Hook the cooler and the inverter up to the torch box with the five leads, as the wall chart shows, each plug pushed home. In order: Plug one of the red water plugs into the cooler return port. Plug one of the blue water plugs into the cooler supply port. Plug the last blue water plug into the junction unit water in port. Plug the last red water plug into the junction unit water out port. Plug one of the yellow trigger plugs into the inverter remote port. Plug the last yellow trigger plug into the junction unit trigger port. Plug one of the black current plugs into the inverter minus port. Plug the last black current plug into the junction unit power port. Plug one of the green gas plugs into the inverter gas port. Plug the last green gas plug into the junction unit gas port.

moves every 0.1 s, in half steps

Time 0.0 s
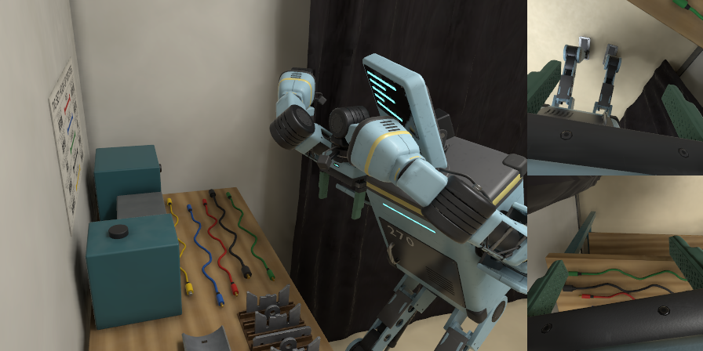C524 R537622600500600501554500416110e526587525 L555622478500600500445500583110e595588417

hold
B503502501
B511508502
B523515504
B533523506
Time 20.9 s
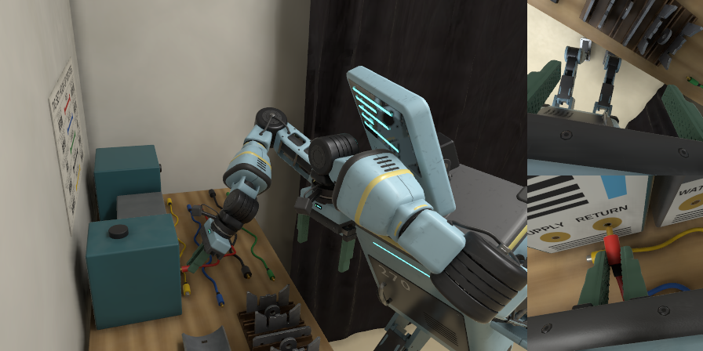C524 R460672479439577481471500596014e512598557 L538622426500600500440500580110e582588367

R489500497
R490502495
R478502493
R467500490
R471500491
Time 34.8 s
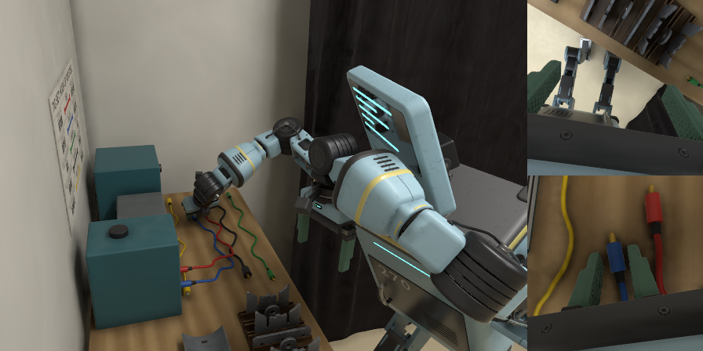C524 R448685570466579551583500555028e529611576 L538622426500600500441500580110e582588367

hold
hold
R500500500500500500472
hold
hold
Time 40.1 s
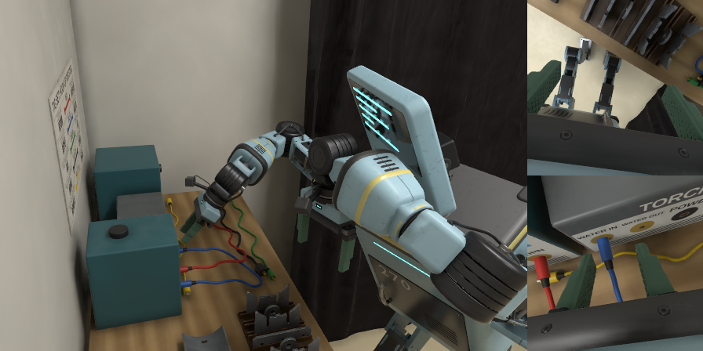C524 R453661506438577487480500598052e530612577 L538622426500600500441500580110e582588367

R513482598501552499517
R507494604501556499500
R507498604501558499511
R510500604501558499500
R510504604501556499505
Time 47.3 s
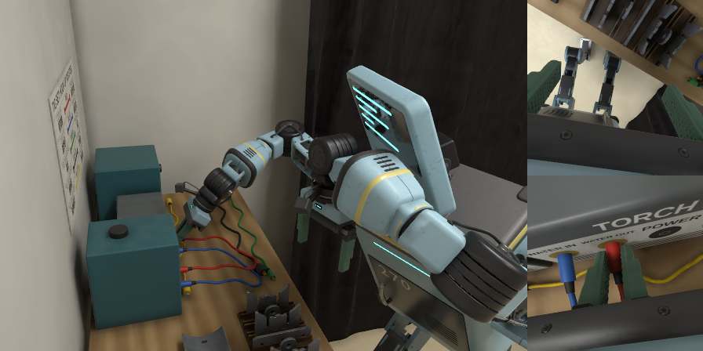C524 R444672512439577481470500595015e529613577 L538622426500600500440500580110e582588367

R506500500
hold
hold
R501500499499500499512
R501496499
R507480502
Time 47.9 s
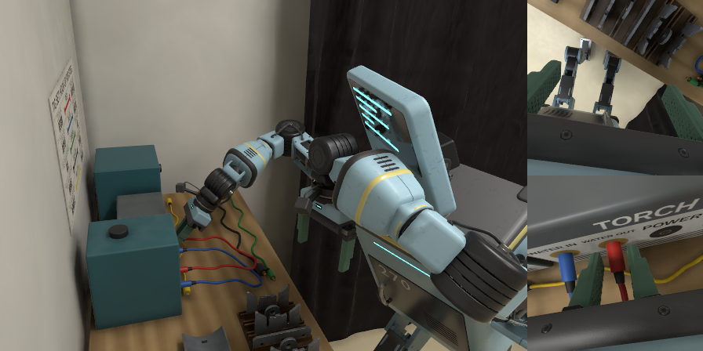C524 R444672512439577480470500595027e529612577 L538622426500600500440500580110e582588367

R514460512501502499507
R514442539501510499500
R508438568500518500510e552464513
R492456599500528500500
R476482616501534499509
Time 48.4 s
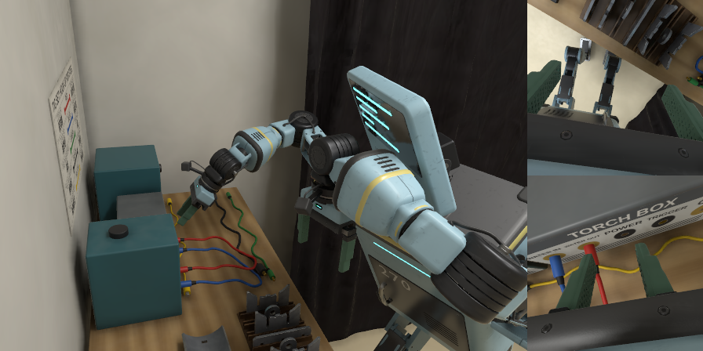C524 R446659526437577489482500598044e539605580 L538622426500600500441500580110e582588367

R467498624501538499500
R467502624501538499504
R467504624501538499500
R468508623501538499500
R470512624500538500500e490512501
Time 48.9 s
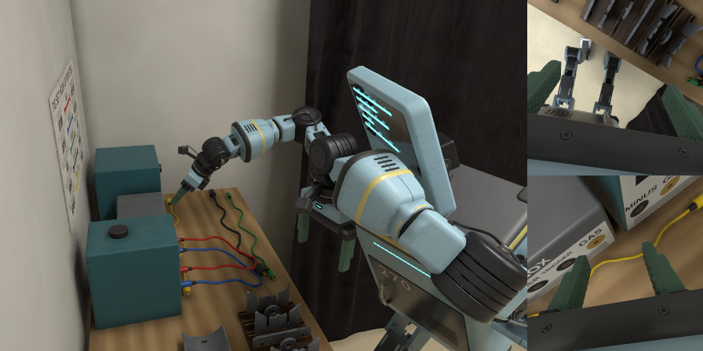C524 R437660560439578511517500599057e542602580 L538622426500600500440499580110e582588367

R470516622500538500500
R470520619501536499500
R473520610501534499500
R480516585500528500500
R486510559500520500500
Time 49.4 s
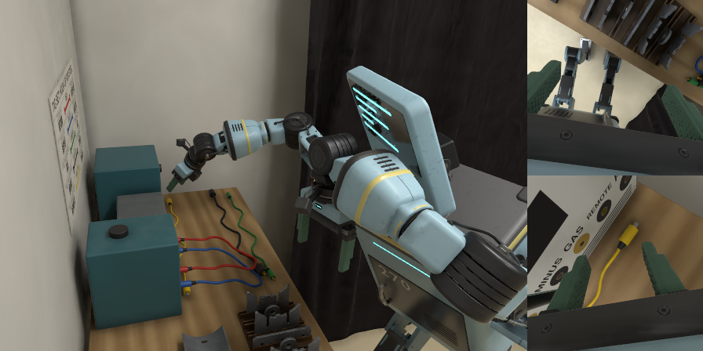C524 R430664589446579528547500589057e535607579 L538622426500600500441500580110e582588367

R493504528
R498502507
hold
hold
R488518505501496501500
R477540513500492500497
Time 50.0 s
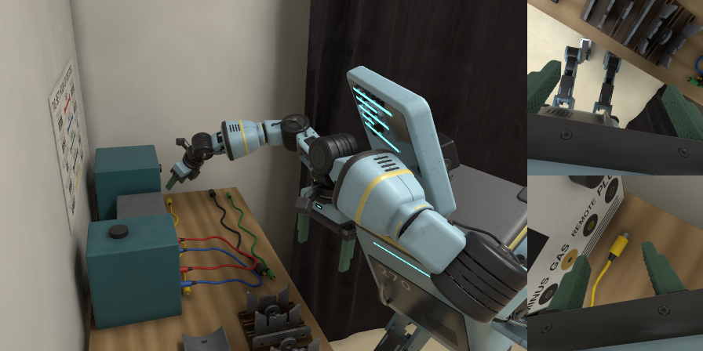C524 R428666593446579530549500587057e533609578 L538622426500600500441500580110e582588367

R468566518500488500500
R465578518500486500500
R475570511
R490554507
R500530503501506501500
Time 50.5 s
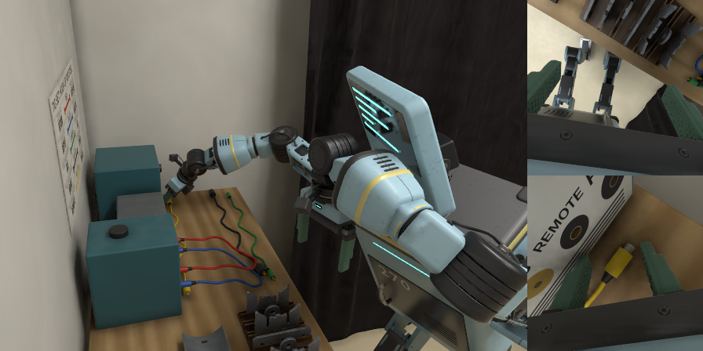C524 R422683597444579526542500591054e526618577 L538622426500600500441500580110e582588367

R504516502501510501497
R506504503500514500500
R507498505500514500500
R507498502500514500500
R507500502500516500495
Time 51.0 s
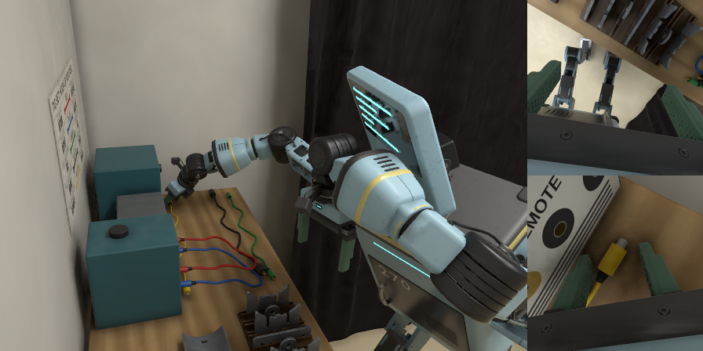C524 R423685598447579532552500586051e525618576 L538622426500600500440500580110e582588367

R507500502500516500500
R507500502500514500500
R507500502500514500500
R507500502501514499496
R507500502501514499500e499512501
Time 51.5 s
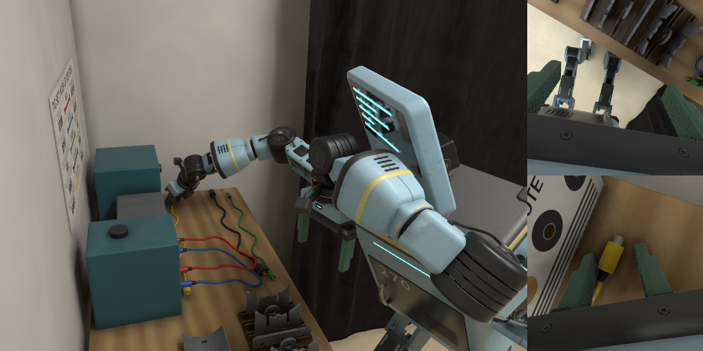C524 R425685598452579539563500578042e524618576 L538622426500600500440500580110e582588367

R507500502500514500500
R507500502500514500500
R507500502500514500495
R507500502500514500500
R507500502500514500500
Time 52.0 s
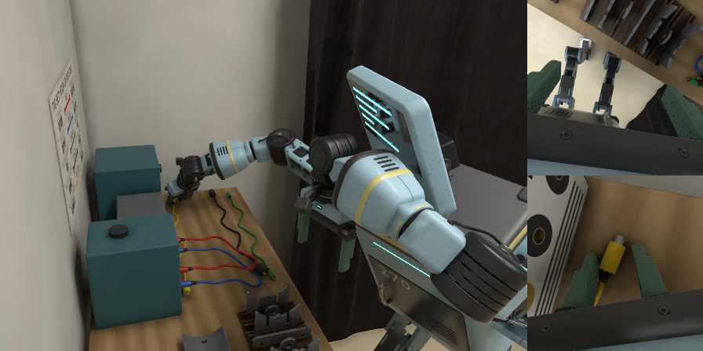C524 R427685599458579545573500569037e524620576 L538622426500600500441500580110e582588367

R507500502500514500500
R507500502500516500496
R507500502503514500500
R507500502503514500500
R507500502500514500500
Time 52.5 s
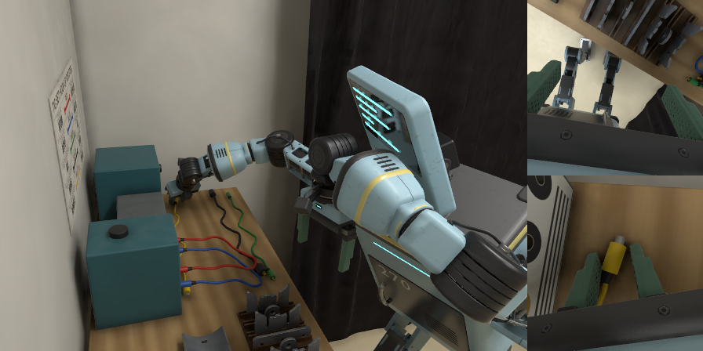C524 R429685599464578551581500558033e523621575 L538622426500600500440500580110e582588367

R507500502500514500496
R507500502500514500500
R507500502500512500500
R504500502500508500500
hold
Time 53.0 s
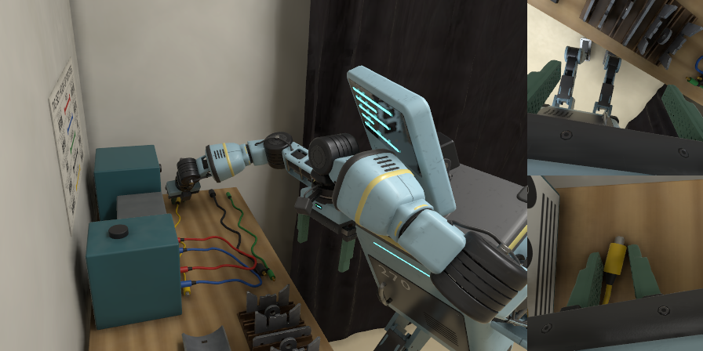C524 R430685600470579554587500549029e522623574 L538622426500600500440500580110e582588367

hold
R500500500500500500471
hold
hold
hold
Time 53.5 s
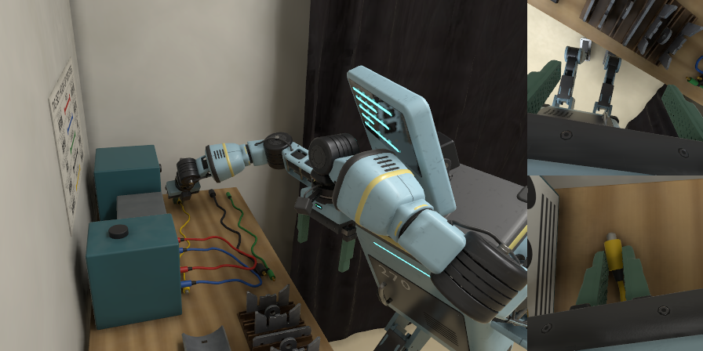C524 R430685600470579554587500549017e521623574 L538622426500600500440500580110e582588367

hold
hold
R503476500
R510450502
R529422509500502500500
R552410515501506499500
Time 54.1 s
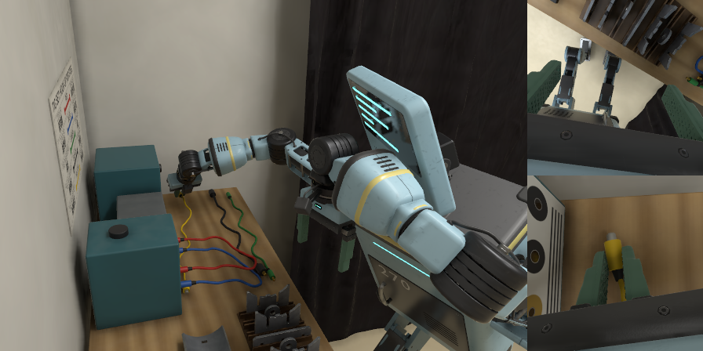C524 R433675600470578554588500548017e525617576 L538622426500600500440500580110e582588367

R579416525503510500500
R600434531504514502500e585428520
R614444534504516502500e597434518
R616448536503516500500
R616448536503516500500
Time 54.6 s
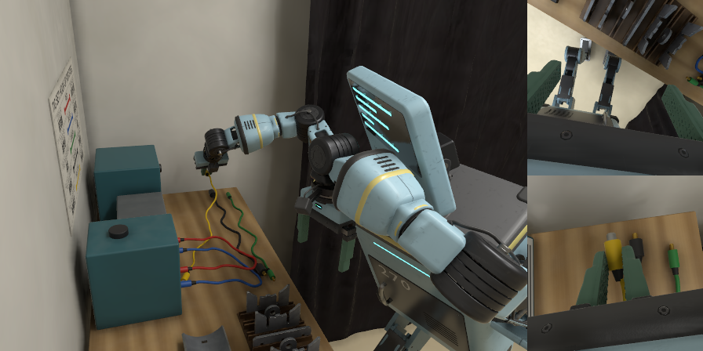C524 R459657608475576560593500538017e548599580 L538622426500600500440500580110e582588367

R616448536503516500500
R613442536504514502500
R606432537506514500500e597470491
R590418537506512500500e586508503
R572406538507510502500e573542518
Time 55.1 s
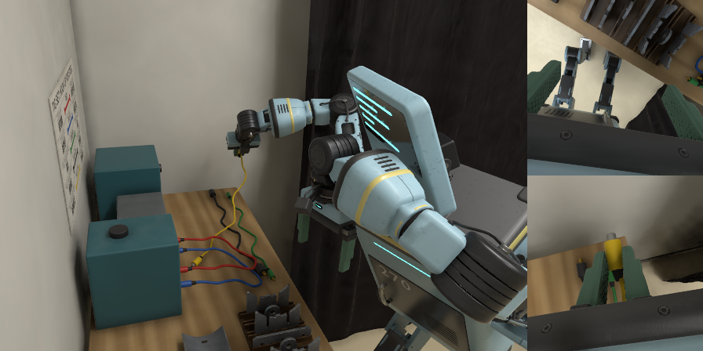C524 R487640618482573566597500526017e573591579 L538622426500600500440500580110e582589367

R552394539508508500500e546556524
R533384540508504500500e512550522
R511378536510500502500e485534516
R490380531510492502500e467506505
R457398518506476500500e458488498
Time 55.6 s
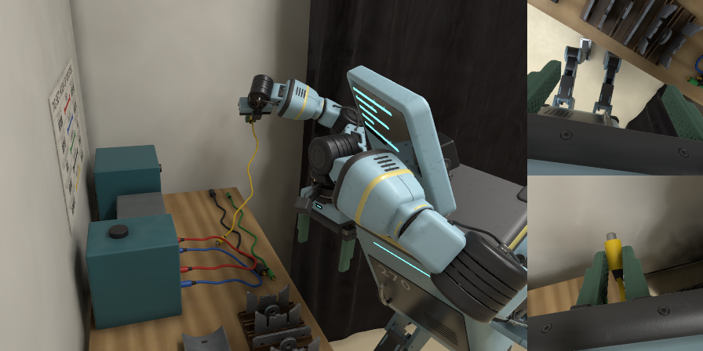C524 R495610627482568571597500525017e576600584 L538622426500600500440500580110e582588367

R425420503501458501500
R403462485497446500500
R398502471496442498500
R396526462494440497500
R397534458493440495500
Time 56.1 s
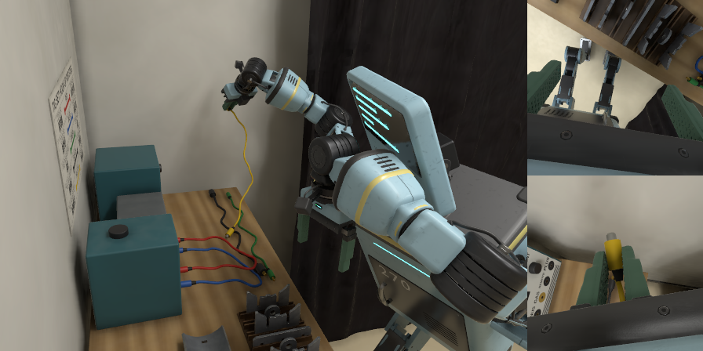C524 R472602623453570554576500565017e564601584 L538622426500600500441500580110e582588367

R400540458492440494500
R403546458495440494500
R411558459495440494500
R421572461496442493500
R434590465497442494500
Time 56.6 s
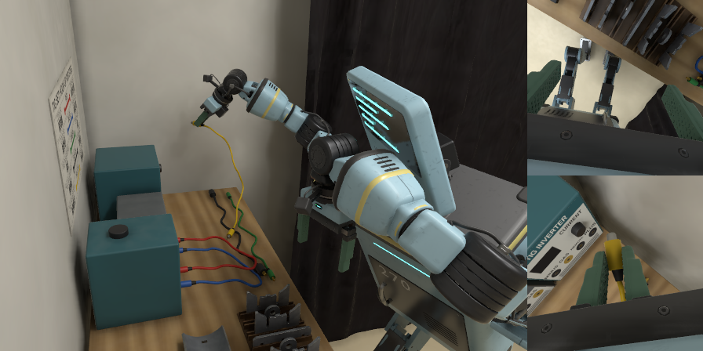C524 R447616612438575520530500595017e548611584 L538622426500600500441500580110e582588367

R443606470499444496500
R453616472499448496500
R460618474500452494500
R465616473499458496500
R463616468500464497500
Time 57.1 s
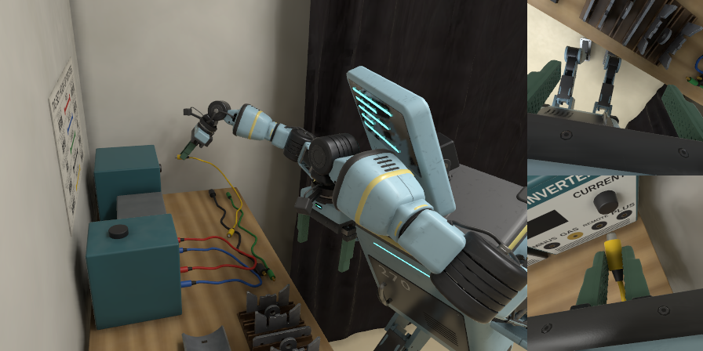C524 R434646604439578490485500599017e538622583 L538622426500600500441499580110e582588367

R464614466501474499500
R465604467500482500500
R471580477
R479556489500496500500
R485530495
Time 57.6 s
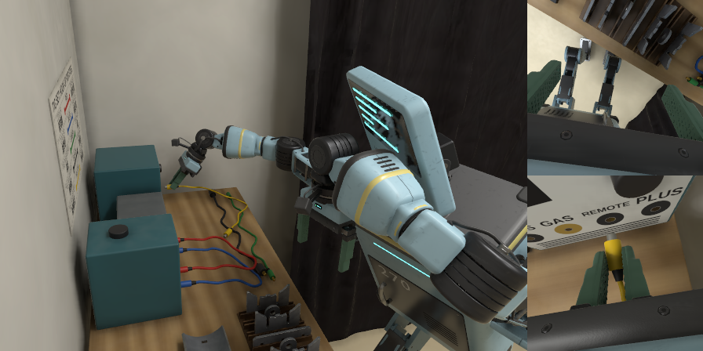C524 R426671597441579482470500595017e530628580 L538622426500600500440500580110e582588367

R488508495
R492500497
hold
hold
hold
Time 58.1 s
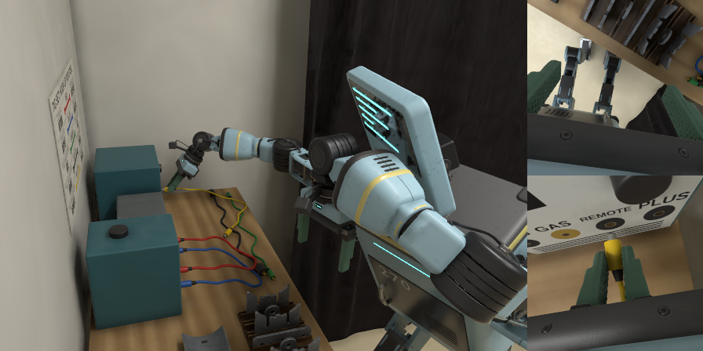C524 R424672597441579482470499595017e528628579 L538622426500600500440500580110e582588367

hold
hold
R493500498500500497500
R486502496500500494500
R485504495
R486502496
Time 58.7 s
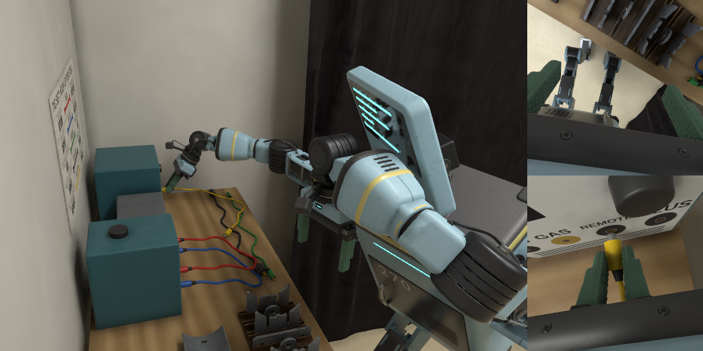C524 R422672596443580482470500595017e524629577 L538622426500600500440500580110e582588367

R489502497
R489502497
R481502493
R469502490
R471502491
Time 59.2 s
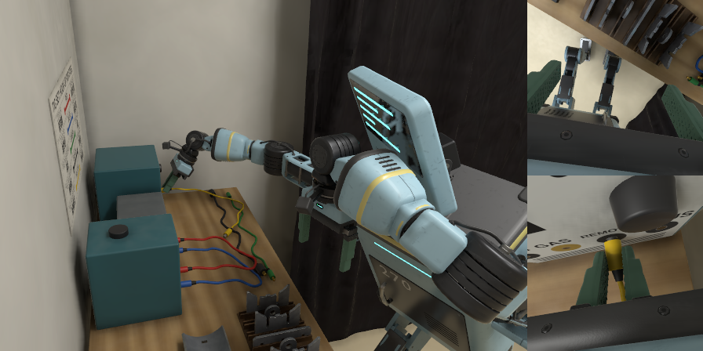C524 R419672596444581482469501595017e519630573 L539622427500600500441499580110e582588367

R481502493
R493500498
R504500502
R506500500
hold
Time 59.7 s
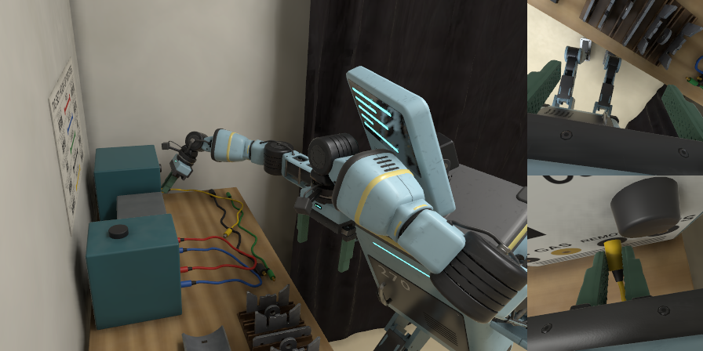C524 R419672595443580482470500595017e521629575 L538622426500600500440500580110e582588367

hold
R501500499501498499513
R499496499
R508478500
R523456501499498499513
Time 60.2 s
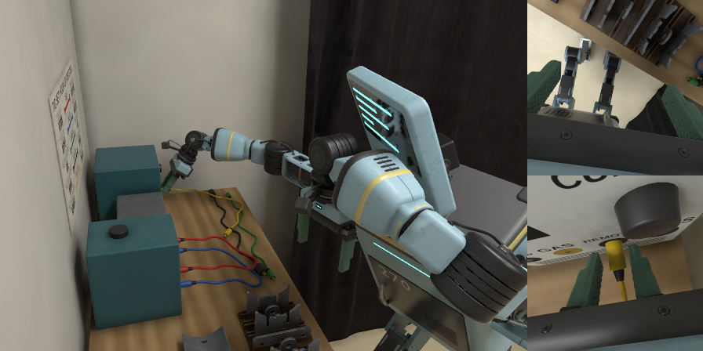C524 R419671595443580482469499595030e522629575 L538622426500600500440500580110e582588367

R553440487499488501500e558492537
R582438466499476501522e587496548
R603458444500464500500
R611482426499454499523
R615500418497450500500
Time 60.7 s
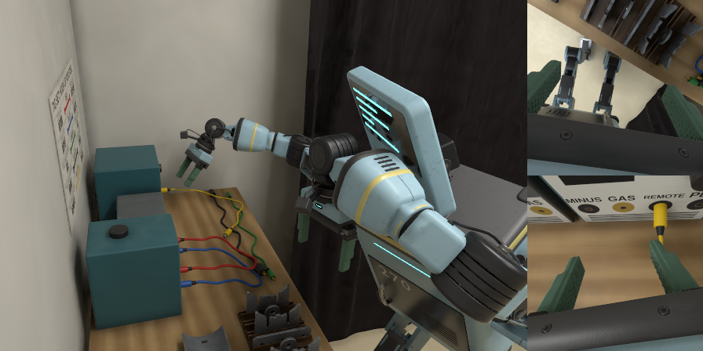C524 R441659585449580469448499585079e543627586 L538622426500600500441500580110e582589367

R615506418497448500506e585514523
R616512420497450500500e577520517
R616518420496450498500e574520511
R613522422496450498500e568518506
R604524427497454500500e556518503
